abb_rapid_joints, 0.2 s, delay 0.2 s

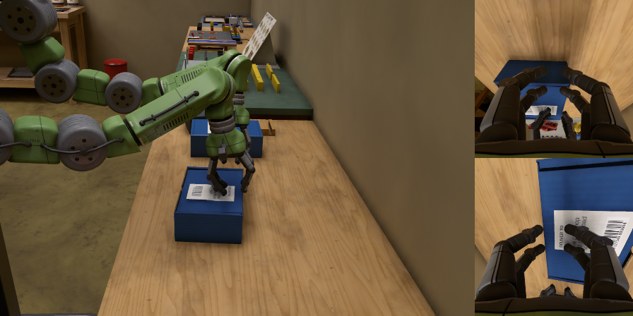R joints -22 13 53 49 127 131 -23, 595 -17 100, 20 -2 -98, -98 7 -20, 33, tips 18 -24 147, 18 25 147, -18 25 147, -18 -24 147. L joints 2 18 49 44 140 146 -58, 596 141 100, -2 -30 -95, 100 -7 0, 22, tips 19 19 147, 18 -19 147, -18 -19 147, -18 19 147. Torso joints 669. Base. Camera 531 -946 603, 7 91 -42, 100 -6 4
T_ROB_R: MoveAbsJ [-21.7,12.8,52.9,48.7,127.4,130.6,-23.2], vmax, fine, tool0;
T_ROB_R: g_MoveTo 32.8;
T_ROB_R: Set_thumb [18.5,-24.3,146.8];
T_ROB_R: Set_index [18.4,24.6,147.1];
T_ROB_R: Set_middle [-18.4,25.0,147.0];
T_ROB_R: Set_ring [-18.4,-23.9,146.9];
T_ROB_L: MoveAbsJ [2.1,18.4,49.0,43.7,140.3,146.2,-57.8], vmax, fine, tool0;
T_ROB_L: g_MoveTo 22.1;
T_ROB_L: Set_thumb [18.8,19.2,146.7];
T_ROB_L: Set_index [18.4,-18.8,146.9];
T_ROB_L: Set_middle [-18.4,-18.9,146.7];
T_ROB_L: Set_ring [-18.4,18.7,146.5];
Set_torso [668.5];
Set_base [0.0,0.0,0.0];

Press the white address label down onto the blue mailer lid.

T_ROB_R: MoveAbsJ [-21.7,11.8,52.3,50.0,127.9,129.0,-22.2], vmax, fine, tool0;
T_ROB_R: g_MoveTo 36.4;
T_ROB_R: Set_thumb [18.5,-24.5,146.9];
T_ROB_R: Set_index [18.4,27.6,147.1];
T_ROB_R: Set_middle [-18.4,24.0,147.0];
T_ROB_R: Set_ring [-18.4,-23.9,147.0];
T_ROB_L: MoveAbsJ [1.7,19.1,45.6,44.9,142.8,142.7,-55.2], vmax, fine, tool0;
T_ROB_L: g_MoveTo 22.6;
T_ROB_L: Set_thumb [18.8,19.3,146.7];
T_ROB_L: Set_index [18.4,-19.5,146.9];
T_ROB_L: Set_middle [-18.4,-18.6,146.6];
T_ROB_L: Set_ring [-18.4,18.8,146.5];
Set_base [0.1,0.0,0.0];
